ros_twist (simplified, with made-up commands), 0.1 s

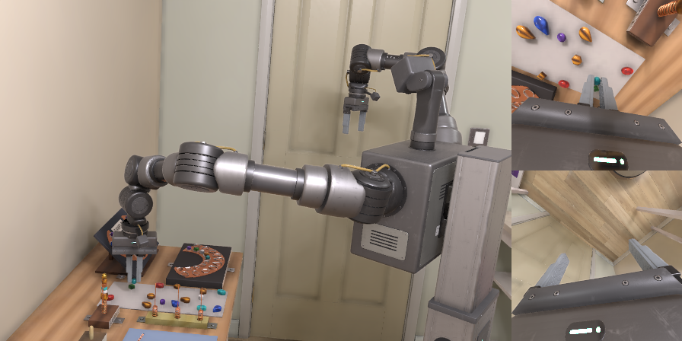R 479 -445 385, 0 0 -100, 0 100 0, 110. L 581 497 53, 0 0 -100, 65 76 0, 11. Base. Camera -429 1326 670, 59 -77 -23, -78 -62 7

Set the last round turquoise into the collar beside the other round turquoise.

right_twist: {linear: {x: 0.000, y: 0.000, z: 0.000}, angular: {x: 0.00, y: 0.00, z: 0.00}}
right_gripper: {position: 0.110}
left_twist: {linear: {x: -0.018, y: -0.264, z: 0.027}, angular: {x: 0.03, y: 0.02, z: -0.62}}
left_gripper: {position: 0.000}
cmd_vel: {linear: {x: 0.000, y: 0.000}, angular: {z: 0.00}}
